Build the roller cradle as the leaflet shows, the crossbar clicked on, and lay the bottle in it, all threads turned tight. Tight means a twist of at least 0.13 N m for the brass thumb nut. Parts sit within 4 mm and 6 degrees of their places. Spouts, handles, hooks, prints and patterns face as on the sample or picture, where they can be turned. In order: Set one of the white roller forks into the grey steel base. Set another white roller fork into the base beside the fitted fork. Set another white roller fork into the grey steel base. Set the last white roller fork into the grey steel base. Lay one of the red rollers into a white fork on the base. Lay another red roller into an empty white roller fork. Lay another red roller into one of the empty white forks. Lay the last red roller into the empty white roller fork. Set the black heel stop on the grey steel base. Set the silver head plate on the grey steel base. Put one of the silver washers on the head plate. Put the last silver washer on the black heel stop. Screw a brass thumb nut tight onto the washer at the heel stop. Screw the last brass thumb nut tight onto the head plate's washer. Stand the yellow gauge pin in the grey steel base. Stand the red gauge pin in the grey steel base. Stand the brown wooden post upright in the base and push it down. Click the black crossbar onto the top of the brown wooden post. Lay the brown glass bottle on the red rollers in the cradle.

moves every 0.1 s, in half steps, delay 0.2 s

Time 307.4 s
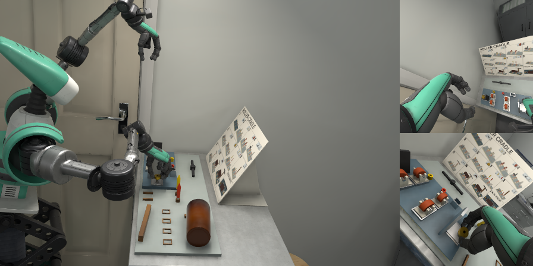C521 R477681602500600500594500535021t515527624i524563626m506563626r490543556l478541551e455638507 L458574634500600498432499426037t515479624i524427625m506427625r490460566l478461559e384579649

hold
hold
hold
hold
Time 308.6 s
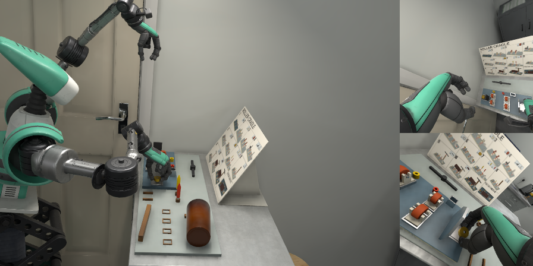C521 R477682602500600501600500509021t515527624i524563625m506562625r490543556l478541551e457638513 L457574634500600498432499426037t515479624i524427625m506427625r490460566l478461559e384579649

Rm500495498
Rt502512497i499494498
hold
Rt502508498i499495499m500497499
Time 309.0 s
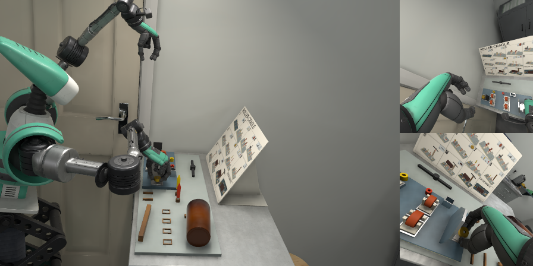C521 R477682602500600501600500501020t515527624i524563625m507562625r490543556l478541551e458638515 L457574634500600498432499426037t515479624i524427625m506427625r490460566l478461559e384579649

Rt501506498i499496499m500498499
R500500500500492500500t500502500i500499500m500499500
R502500501500484500500t499500500i500501500m500501500
R502500501498480499500t500499500
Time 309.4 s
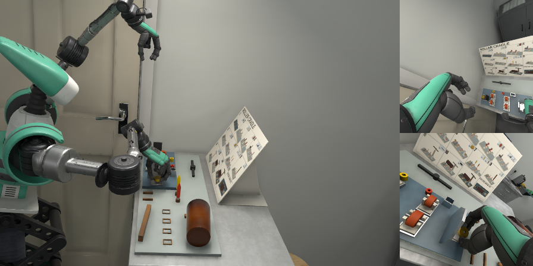C521 R477682602500600501600500503022t515526624i524563626m507562625r490543556l478541551e458638515 L458574634500600498432499426037t515479624i524427625m506427625r490460566l478461559e384579649

R502500501498480499500t500499500i500502500m500502500
R501500502500480500500t500498500i500503500m500503500e495494482
R504500501498480499500t500495500i500507500m500508500r500499501l500499501
R517498492490488497500t500493500i500508500m500509500r500499504l501498503
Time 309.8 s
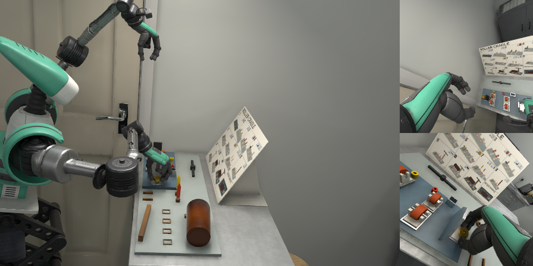C521 R477682602500600500598500517026t515524625i524565626m507564625r490543556l478541551e457638511 L458574634500600498432499426037t515479624i524427625m506427625r490460566l478461559e384579649

R527500487486496498500t500495500l501498505
R511500499498500499500t500499500r500499507
R492500514512500503500
R491498526519500505500t501504500r500499505l500500502
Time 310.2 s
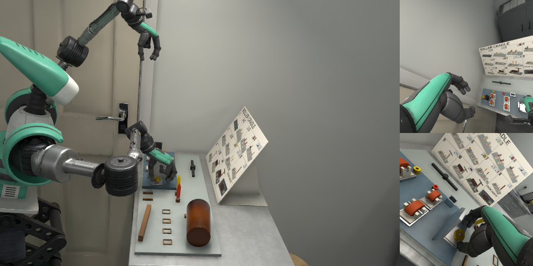C521 R481682600501600495597500523042t514516625i524573626m507573625r490541561l478539555e457637511 L457574634500600498432499426037t515479624i524427625m506427625r490460566l478461559e384579649

R496498528519500505500r500500502
R482500514514500502500t502505500l500500502
R460500495t502505499r500500501
R466500480492500498500l501500502
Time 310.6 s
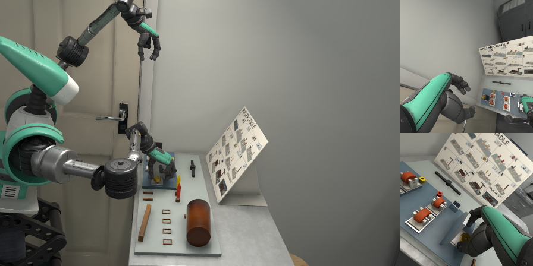C521 R478682605498600507597500523040t515519625i524573626m507573625r490541565l478539557e456639510 L458574634500600498432499426037t515479624i524427625m506427625r490460566l478461559e384579649

R487498472482500497500t500500499
R504500470478500496500t499499501
R513500475479500494500t499499501e502484509
R530500490486500496500i499498499
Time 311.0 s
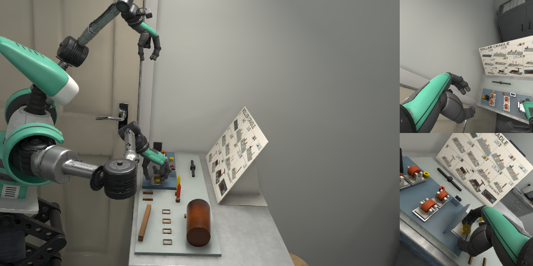C521 R474682600500600498597500523039t515521624i525575626m507575626r490540566l479539559e456638510 L458574634500600498432499426037t515479624i524427625m506427625r490460566l478461559e384579649

R542498505
R524500517508500502500
R498500524517500505500
R492498529521500506500
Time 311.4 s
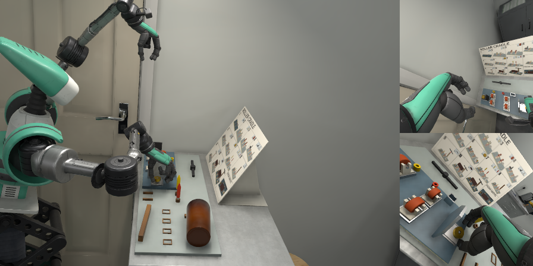C521 R480682600501600494597500523039t513519625i524573625m507574625r490540566l479539559e457637511 L458574634500600498432499426037t515479624i524427625m506427625r490460566l478461559e384579648

R496498528522500504500t504503499
R481500516514500502500
R462502496t503505499
R466500480492500498500t501502500
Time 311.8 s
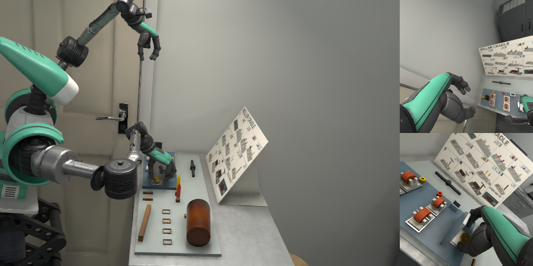C521 R478682605498600507597500523039t515520624i524573625m507574625r490540566l479539559e456639510 L457574634500600498432499426037t515479624i524427625m506427625r490460566l478461559e384579648

R487498472483500495500t499500500e499484502
R502498471478500496500
R513500475478500496500m499497499
R530500488
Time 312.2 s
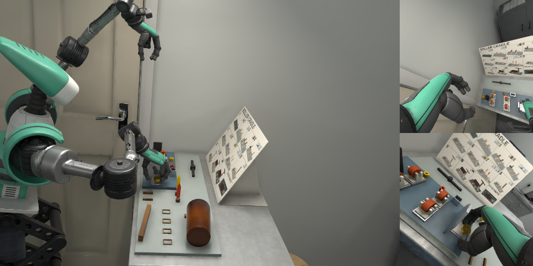C521 R474682601501600498597500523039t515521624i524575625m507575626r490540566l479539559e456637510 L458574634500600498432499426037t515479624i524427625m506427625r490460566l478461559e384579649

R544500506
R524498517508500500500
R498500524516500502500
R492498529522500504500
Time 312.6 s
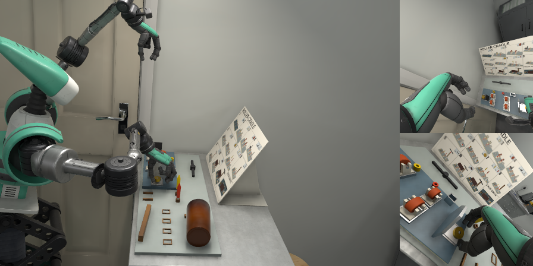C521 R481682600501600494597501523039t513519624i524573625m506573625r490540566l479539559e457637511 L458574634500600498432499426037t515479624i524427625m506427625r490460566l478461559e384579649

R496498530521500506500t503502500
R481500516514502504500t504504500
R462502496t503505500
R466500480492500498500t501502500e498490493
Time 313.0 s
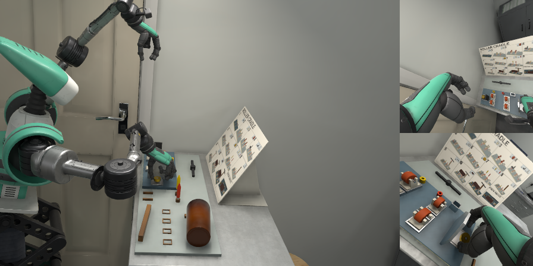C521 R478682605498600507597500523039t515519624i524573625m506573625r490540566l479539559e457639510 L457574634500600498432499426037t515479624i524427625m506427625r490460566l478461559e384579649

R487496472485500496500
R502498469479500494500t499499500m500499500
R511500474479500494500
R532500490486500496500
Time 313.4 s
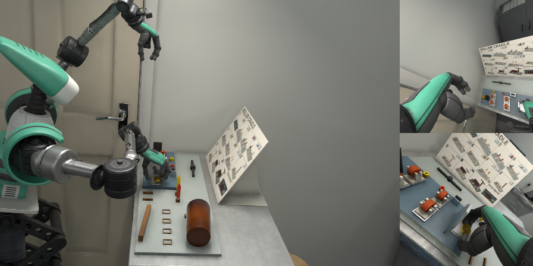C521 R474682600501600498597500523039t516521624i524575625m506574625r490540566l479539559e456637510 L457574634500600498432499426037t515479624i524427625m506427625r490460566l478461559e384579649

R544500506i499497500
R524498517508500502500i500499500
R498500524517500505500
R492498529521500506500i500501500
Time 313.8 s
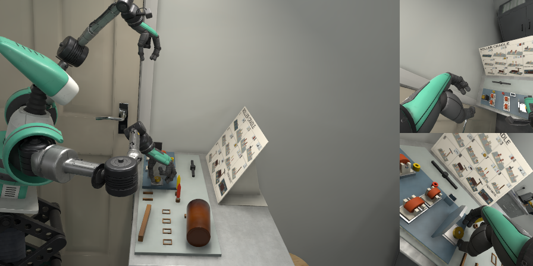C521 R481683600501600494597500523039t514519624i523573625m506574625r490540566l479539559e457637511 L458574634500600498432499426037t515479624i524427625m506427625r490460566l478461559e384579649

R496498530522500504500t503503500
R479500515514500502500
R462500496504500501500t503505500e497496489
R466498480492500498500t501502500e498486493
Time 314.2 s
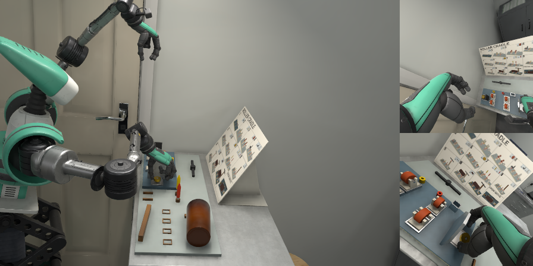C521 R478683605498600507597500523040t515519624i523573625m506574625r490540566l479539559e456640510 L457574634500600498432499426037t515479624i524427625m506427625r490460566l478461559e384579649

R487498472485500496500
R502500471478500496500t499499500
R513500475478500496500m500497499
R532500490486500496500i500498500
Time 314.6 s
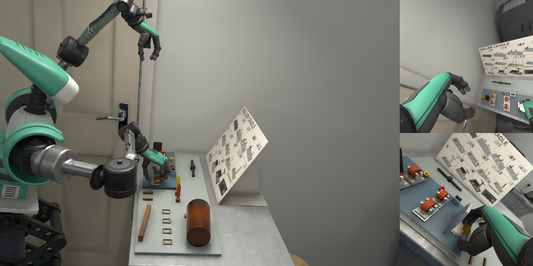C521 R474682600501600498597500523039t516521624i524575625m506575625r490540566l479539559e456637510 L457574634500600498432499426037t515479624i524427625m506427625r490460566l478461559e384579649

R544500506496500499500i500497500
R524500517508500502500i500499500
R498500522517500505500
R492498529522500504500
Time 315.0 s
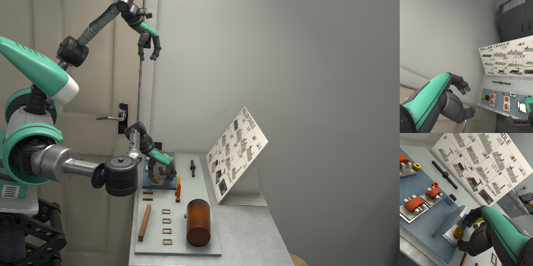C521 R481683600501600494597501523040t514519624i524573625m506573625r490540566l479539559e457637511 L458574634500600498432499426037t515479624i524427625m506427625r490460566l478461559e384579649

R496498530522500504500t503503500
R479500515t503505500
R460500495t502506499
R466498480492500498500t501502499
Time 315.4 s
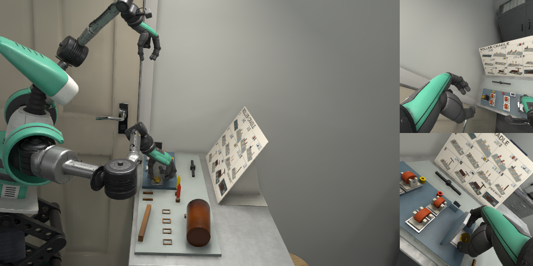C521 R478683605498600507597500523039t515519625i524573625m506573625r490540566l479539559e456639510 L457574634500600498432499426037t515479624i524427625m506427625r490460566l478461559e384579649

R489498472485500496500t500499500e499486502
R504500470478500496500m500499500e501482504
R511500474478500496500m500497500
R530500490486500496500
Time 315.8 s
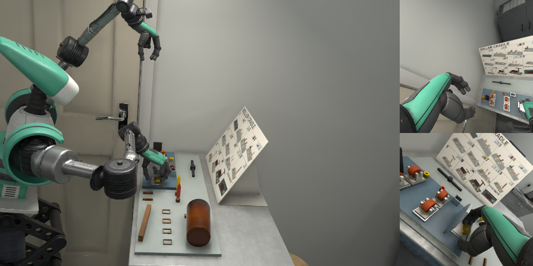C521 R474683600501600498597500523040t515520624i524575625m506574625r490540566l479539559e456637509 L458574634500600498432499426037t515479624i524427625m506427625r490460566l478461559e384579648

R542500505
R526500518508500502500
R498498524517500505500
R492498529521502506500m500501500
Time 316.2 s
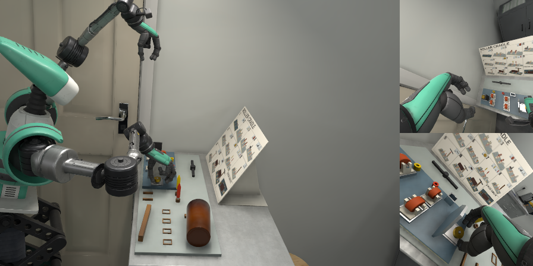C521 R481683600501600494597500523039t514519624i524573625m506573625r490540566l479539559e457637511 L458574634500600498432499426037t515479624i524427625m506427625r490460566l478461559e384579649

R496498530522500504500t503503500
R481500516514500502500t503505500
R460502495
R467500478492500498500t500502500
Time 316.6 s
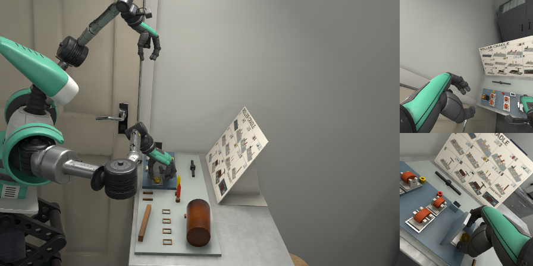C521 R478683606498600507597500523040t515519625i524573625m506574625r490540566l479539559e456639510 L457574634500600498432499426037t515479624i524427625m506427625r490460566l478461559e384579649

R487498472483500495500e500484500
R504498472478500496500t499499500m500499500
R513500475478500496500m500497499
R530500488
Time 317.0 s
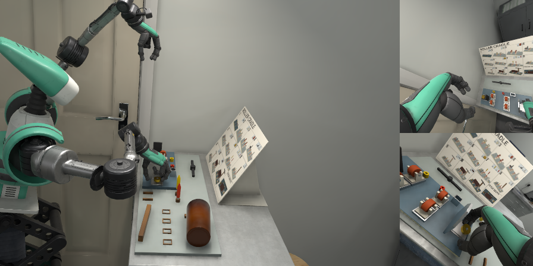C521 R474683601501600498597500523039t515521625i524575625m507575626r490540566l479539559e456637510 L458574634500600498432499426037t515479624i524427625m506427625r490460566l478461559e384579648

R545500504494500498500
R535498510
hold
hold
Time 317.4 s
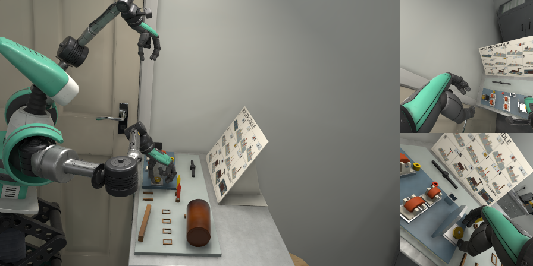C521 R481683599501600491597501523039t514519625i524573625m507573625r490540566l479539559e457637512 L458574634500600498432499426037t515479624i524427625m506427625r490460566l478461559e384579648

hold
R491500510510500503500t501503499
R484500520517500505500
R488500528522500504500t503503499
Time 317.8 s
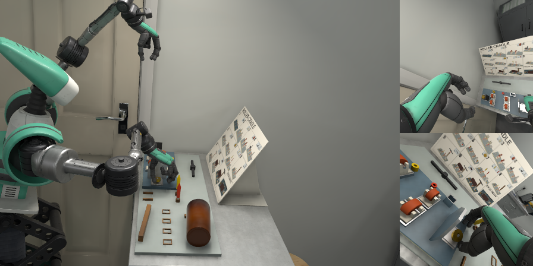C521 R481683600501600493597500523040t513519624i524573625m507573625r490540566l479539559e457637511 L457574634500600498432499426037t515479624i524427625m506427625r490460566l478461559e384579648

R496498530522500504500t504504500
R481498516t505506500
R462500496t503506500e496496491
R466500480492500498500t501502500
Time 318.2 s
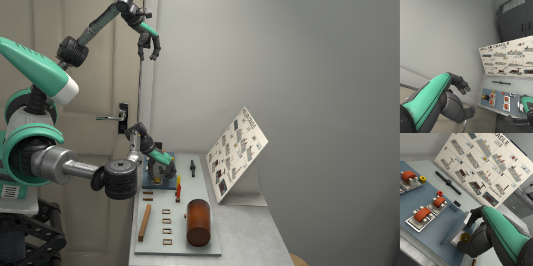C521 R478683605499600507597500523038t516520624i524573625m507573625r490540566l479539559e457640510 L457574634500600498432499426037t515479624i524427625m506427625r490460566l478461559e384579648

R487498472485502496500t499499500
R502500471478500496500
R513500475478500496500
R532500490t499499500m499499500
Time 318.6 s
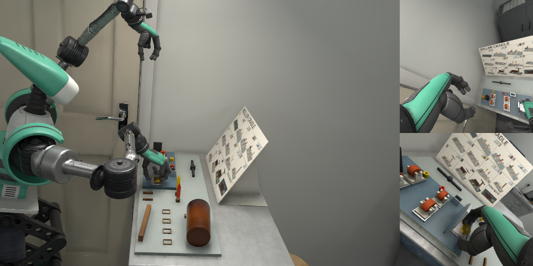C521 R474683600501600498597500523039t516521624i524575625m507574625r490540566l479539559e456638510 L458574634500600498432499426037t515479624i524427625m506427625r490460566l478461559e384579649

R542500505
R524500517508500502500
R498498524515500504500
R492498529522500504500
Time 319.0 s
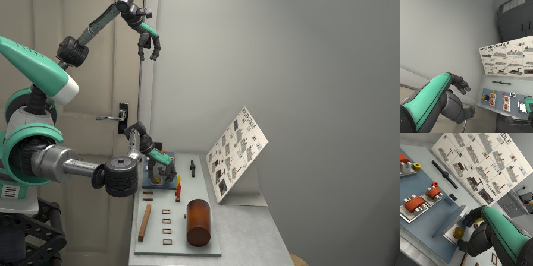C521 R480683600501600494597501523039t514519624i524573625m506573625r490540566l479539559e457638511 L458574634500600498432499426037t515479624i524427625m506427625r490460566l478461559e384579649

R496498530522500504500t503503500
R481500516514500502500e498500491
R462500496t503505500
R467500478492500498500t501502500
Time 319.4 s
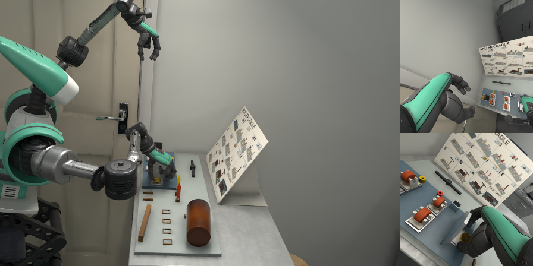C521 R478683606498600507597500523039t515519624i524573625m506573625r490540566l479539559e457639510 L457574634500600498432499426037t515479624i524427625m506427625r490460566l478461559e384579648

R487498472483500495500t499500500
R502498471478500496500t499499500
R511498476480500497500
R532500488486500496500
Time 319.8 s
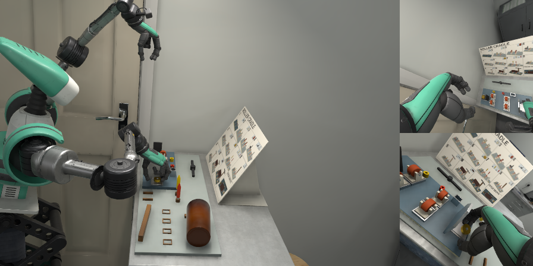C521 R474683601501600498597500523039t515521624i524575625m506574625r490540566l479539559e456638510 L457574634500600498432499426037t515479624i524427625m506427625r490460566l478461559e384579648

R544500506496500499500
R524500517508500502500
R498500524517500505500
R492500529522500504500
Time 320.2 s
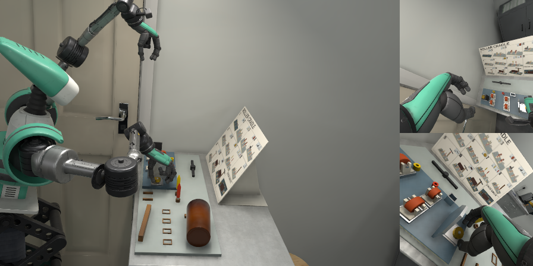C521 R481683600501600494597500523040t514519624i524573625m506573625r490540566l479539559e457638511 L458574634500600498432499426037t515479624i524427625m506427625r490460566l478461559e384579648

R496498530522500504500t503503500
R479500515t504505500e498500493
R462500496e496494491
R466498480492500498500t501502500
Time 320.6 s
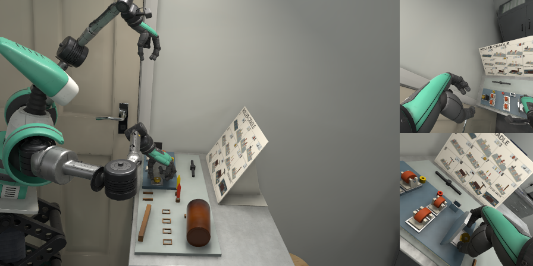C521 R478683605498600507597500523039t515519624i524573625m506573625r490540566l479539559e457639510 L457574634500600498432499426037t515479624i524427625m506427625r490460566l478461559e384579648

R487500472485500496500t499500500
R504500472478500496500t499499500m500499500
R513500475478500496500m500497499
R530500488486500496500
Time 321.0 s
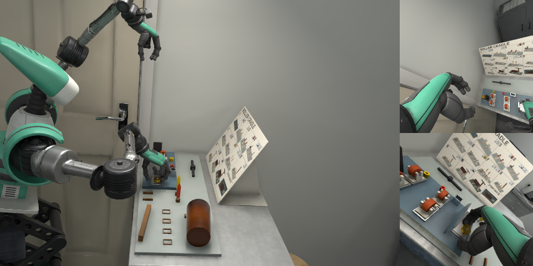C521 R474683601501600498597500523039t515521624i524575625m506574626r490540566l479539559e456638510 L458574634500600498432499426037t515479624i524427625m506427625r490460566l478461559e384579648

R542498505496500499500
R524498517508500502500
R498500524517500505500
R492500529522500504500
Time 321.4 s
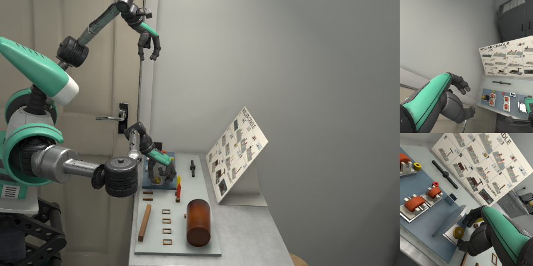C521 R480683600501600494597501523039t514519625i524573625m506573625r490540566l479539559e457638511 L458574634500600498432499426037t515479624i524427625m506427625r490460566l478461559e384579648

R496498530522500504500t503503500
R482500514e497500495
R462500494t502505499e496494491
R466498480492500498500t501502499
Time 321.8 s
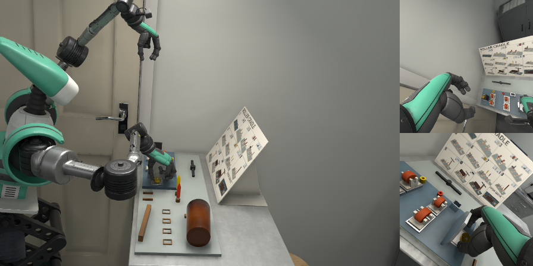C521 R478683605498600507597500523039t515519625i524573625m506573625r490540566l479539559e456639510 L458574634500600498432499426037t515479624i524427625m506427625r490460566l478461559e384579649

R487500473483502495500t499500500
R504498472478500496500m500499500
R511500474480500497500m500497500
R530500488486500496500
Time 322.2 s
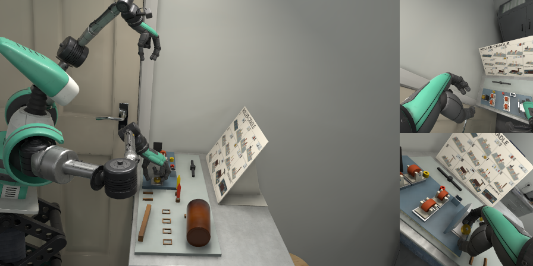C521 R474683601501600498597500523039t515521624i524575625m506574625r490540566l479539559e456638510 L458574634500600498432499426037t515479624i524427625m506427625r490460566l478461559e384579648

R542500505496500499500
R526500518508500502500
R498500524517500505500m500501500
R492498529522500504500t502501500
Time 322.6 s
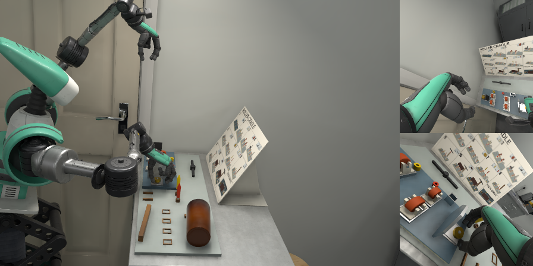C521 R481683600501600494597501523039t513520624i524573625m506573625r490540566l479539559e457638511 L458574634500600498432499426037t515479624i524427625m506427625r490460566l478461559e384579648

R498498529520500503500t504502500
R492498506504500501500t505504500
R482498483490502497500t505506500e499488498
R484498481t504506499
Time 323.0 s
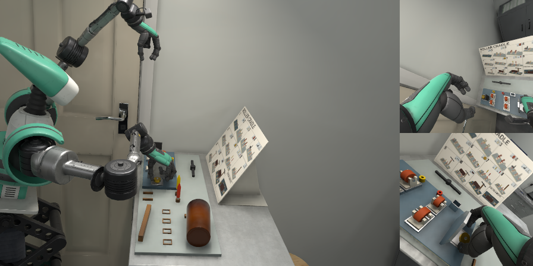C521 R479683604499600504597500523042t514517625i524573625m506574625r490540566l479539559e457640510 L457574634500600498432499426037t515479624i524427625m506427625r490460566l478461559e384579648

R492498492496500499500t500501500
hold
R500500500t498498500
hold
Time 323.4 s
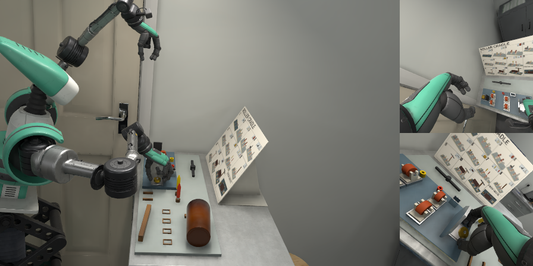C521 R477683602500600500597500523037t516521624i524573625m506574625r490540566l479539559e456638510 L457574634500600498432499426037t515479624i524427625m506427625r490460566l478461559e384579649

hold
hold
R517500492490500497500
R532500488485500496500
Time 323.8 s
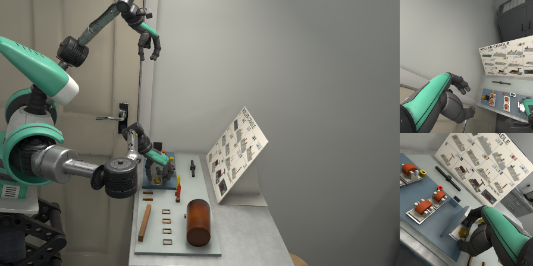C521 R477683602500600500597500523039t515520624i524573625m506574625r490540566l479539559e456638510 L458574634500600498432499426037t515479624i524427625m506427625r490460566l478461559e384579649

R519500499496500499500
R496500515512500503500
R493500525520500503500t501504500
R498500529520500503500t504504500
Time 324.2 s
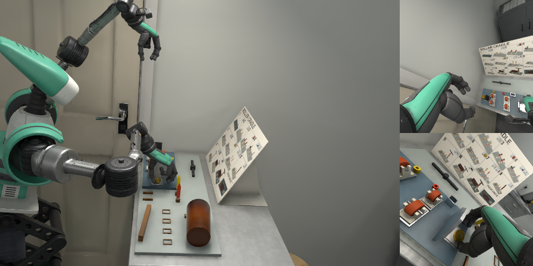C521 R480683601500600497597501523041t511518624i524573625m506574625r490540566l479539559e457638511 L458574634500600498432499426037t515479624i524427625m506427625r490460566l478461559e384579649

R492498508506500502500t507506500
R481498486492498498500t509508500
R484498483494486498500t506508500
R492500490506474502500t502503500
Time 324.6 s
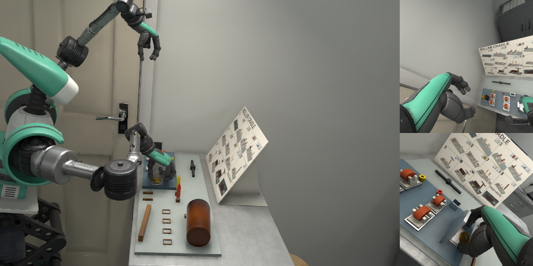C521 R478683603499600502597500524039t516520624i524573625m506574625r490540566l479539559e456639510 L458574634500600498432499426037t515479624i524427625m506427625r490460566l478461559e384579649

R498500493513466506500t499499500
R501500496515464506500t498497500e476504450
R502500499514464508500
R502498499512466508500
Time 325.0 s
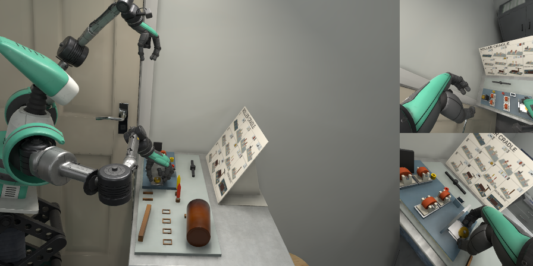C521 R477683602496600508589500545037t516522624i524573625m506574625r490540566l479539559e452640501 L458574634500600498432499426037t515479624i524427625m506427625r490460566l478461559e384579649

R501498498507478504500
Rt499500500
hold
hold
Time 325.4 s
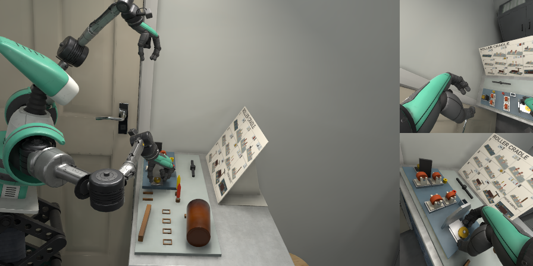C521 R477683602491599512581500559038t516520624i524573625m506574625r490540566l479539559e449641496 L458574634500600498432499426037t515479624i524427625m506427625r490460566l478461559e384579649

hold
hold
R498502499
hold
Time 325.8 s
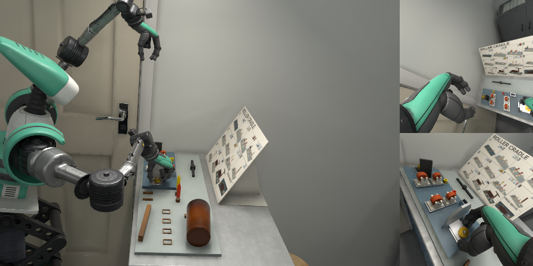C521 R477683602491599512581500558038t515520624i524573625m506574625r490540566l479539559e449641496 L458574634500600498432499426037t515479624i524427625m506427625r490460566l478461559e384579649

hold
hold
R500500500t500505500i500496500m500495500
R498500499
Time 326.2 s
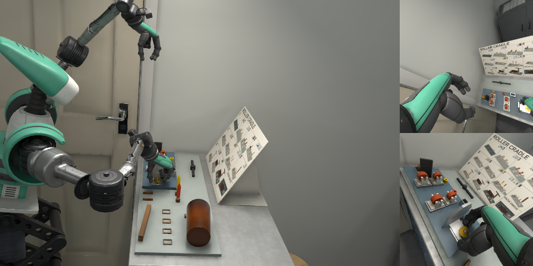C521 R477683602491599512581500558038t515520624i524573625m506574625r490540566l479539559e449641496 L458574634500600498432499426037t515479624i524427625m506427625r490460566l478461559e384579649

Rt500505500i500496500m500495500
Rt500504500i500496500m500495500
R500500500t500504500i500496500m500495500
Rt500504500i500496500m500495500
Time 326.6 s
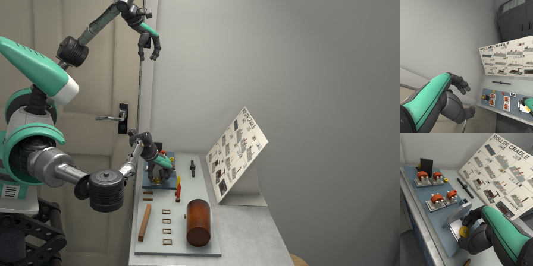C521 R477683602491599512581500558027t515526624i524568625m506568625r490540566l479539559e449641496 L458574634500600498432499426037t515479624i524427625m506427625r490460566l478461559e384579649

Rt500504500i500495500m500500499
R498500499499502502500t500501500i500499500m500499499
R498500499500514500500t501510497i499496499m500494498r500500498l500500499
R498498501500528500500t501517495i499493498m500490497r500500497l500500497
